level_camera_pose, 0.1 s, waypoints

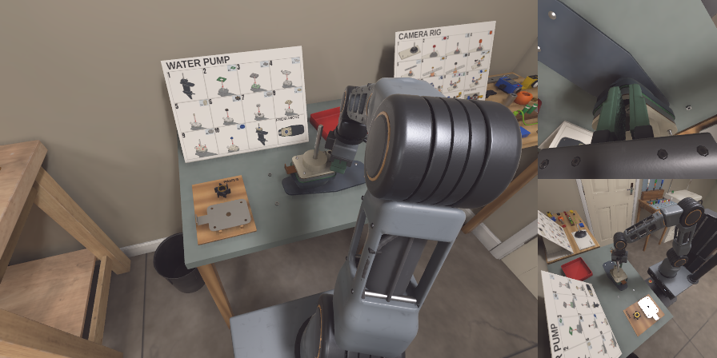R 186 493 482, -3 100 1, -37 0 -93, 9. Base. Head -14 49. Camera 590, 0 75 66, 100 0 0
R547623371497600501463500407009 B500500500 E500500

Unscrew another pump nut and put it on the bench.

R547623373497600501532502405000 E501499
